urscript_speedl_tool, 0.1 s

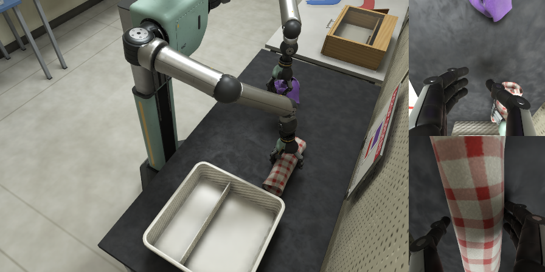R 373 1107 792, 18 98 -11, -83 21 52, 102, tips 0 -61 145, 23 59 147, 0 59 147, -23 59 147. L 359 975 1112, -3 99 -12, 85 -4 -53, 32, tips 0 26 145, 23 -24 146, 0 -24 147, -23 -24 146. Base. Camera 1147, 0 76 65, 100 0 0

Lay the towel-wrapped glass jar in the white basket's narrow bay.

speedl(in_tool([0.000, 0.000, 0.000, 0.00, 0.00, 0.00]), a=5) # right
rq_move(48) # right
set_thumb([0.000, 0.000, 0.000]) # right
set_index([0.000, 0.000, 0.000]) # right
set_middle([0.000, 0.000, 0.000]) # right
set_ring([0.000, 0.000, 0.000]) # right
speedl(in_tool([0.000, 0.000, 0.000, 0.00, 0.00, 0.00]), a=5) # left
rq_move(190) # left
set_thumb([0.000, 0.000, 0.000]) # left
set_index([0.000, 0.000, 0.000]) # left
set_middle([0.000, 0.000, 0.000]) # left
set_ring([0.000, 0.000, 0.000]) # left
set_base([0.000, 0.000, 0.00])
